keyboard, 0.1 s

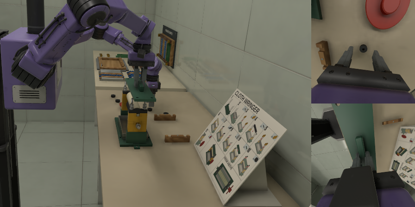R -34 332 1199, 0 100 0, 98 0 20, 16. L 17 556 1654, 0 100 0, -19 0 98, 59. Base. Camera 605, 3 32 95, 100 -8 0

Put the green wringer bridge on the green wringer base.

R> a4 f5 w24 x15
